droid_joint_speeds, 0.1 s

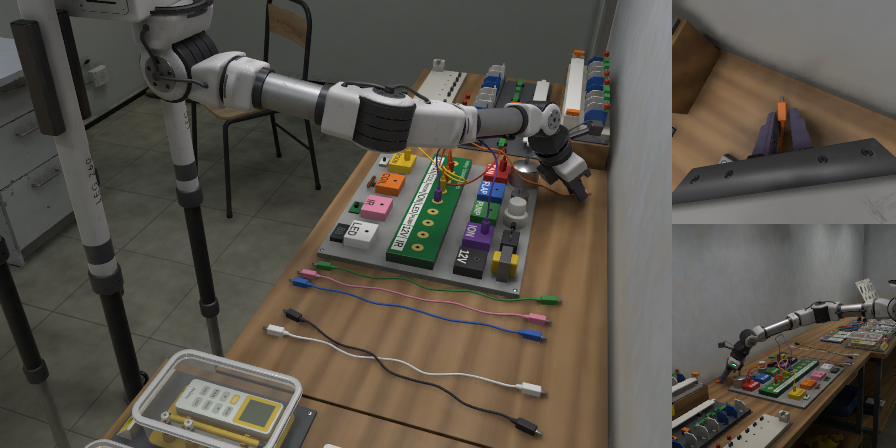R joints 9 84 -101 62 -106 45 27, 941 315 13, 48 33 -81, 57 -82 0, 18. Torso joints 642. Base. Camera 799 -908 677, -25 80 -55, 95 30 0

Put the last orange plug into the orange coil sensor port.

[-0.05, -0.02, 0.01, -0.10, 0.03, -0.01, -0.06, 0.84, 0.000, 0.000, 0.000, 0.00]
